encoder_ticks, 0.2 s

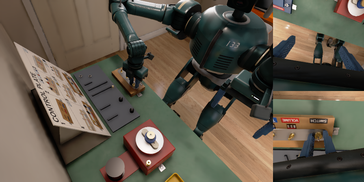R joints 102 52 -105 123 -87 82 61, 375 -192 40, 0 0 -100, -14 99 0, 23. L joints 149 42 -123 97 -48 97 -135, 403 223 295, 0 0 -100, 0 -100 0, 110. Torso joints 256. Base. Camera 762 209 678, -45 -44 -78, -74 67 5
3212,2644,857,3447,1064,2980,2743,23,3745,2524,651,3154,1498,3151,515,110,256,0,0,2048

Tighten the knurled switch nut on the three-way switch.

3212,2644,857,3447,1064,2980,2743,23,3745,2524,651,3154,1498,3151,515,110,256,0,0,2048
